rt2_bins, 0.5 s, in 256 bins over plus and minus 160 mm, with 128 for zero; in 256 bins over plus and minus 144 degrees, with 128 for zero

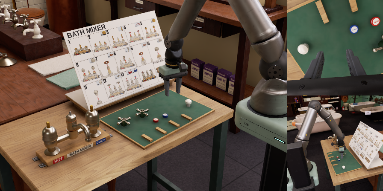R 166 -384 926, 0 0 -100, 97 -22 0, 42. Base. Camera 1186 677 1680, -56 -69 -47, -77 64 -1

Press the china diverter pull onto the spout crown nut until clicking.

0 64 136 108 128 128 143 157 128 128 128
